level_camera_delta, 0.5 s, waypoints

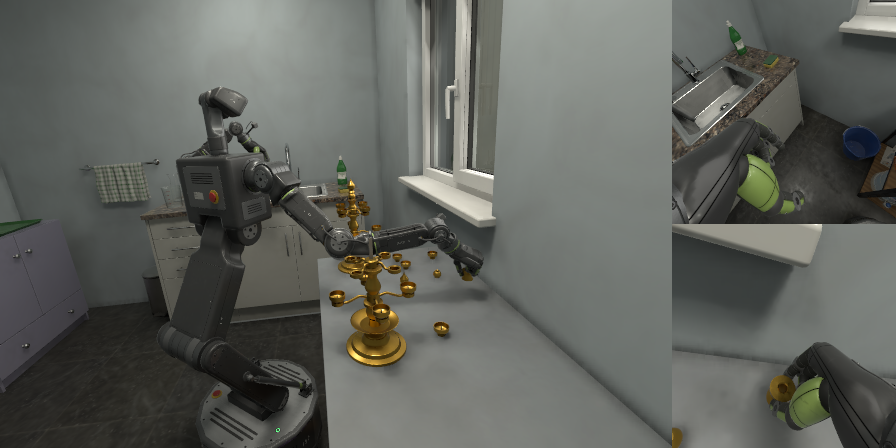R 400 500 1003, 9 93 35, 97 0 -23, 10, tips 15 29 124, 16 63 125, 7 45 63, -10 43 56, -22 42 51. L -382 158 1700, 24 92 -30, -44 -17 -88, 41, tips 15 -8 124, 15 -85 126, 6 -44 74, -10 -40 66, -21 -39 59. Base. Camera 572, -2 28 96, 100 8 0

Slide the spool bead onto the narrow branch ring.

R433368638501476500490t501515496i502486495m500500500r500500500l500500500 L500500500500500500501t500500500i500499500m500500500l500500500 B500500500
